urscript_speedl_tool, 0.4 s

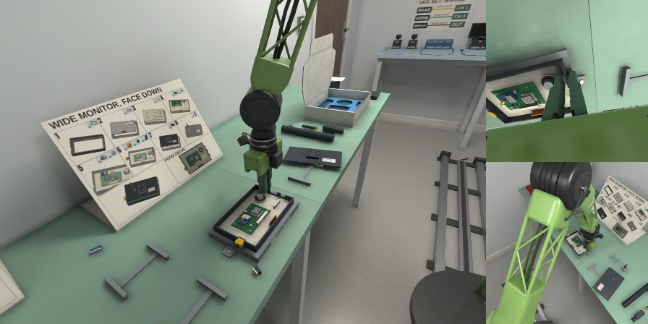R 28 424 534, 0 100 0, 58 0 82, 10. Base. Camera 1246, -4 52 85, 100 8 0

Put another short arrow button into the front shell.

speedl(in_tool([0.000, 0.000, -0.001, 0.00, 0.00, 0.00]), a=5)
rq_move(193)
set_base([0.000, 0.000, 0.000])
